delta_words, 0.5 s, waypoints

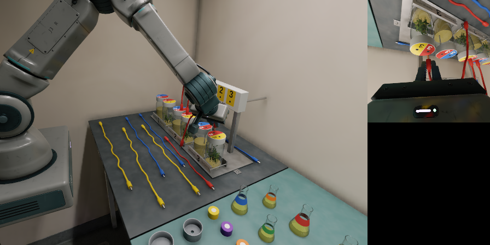R 130 306 650, 35 71 61, -87 0 50, 12. Base. Camera 495, 3 43 90, 100 -6 0

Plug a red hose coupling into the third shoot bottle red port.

R down 3 close 12 B500500500
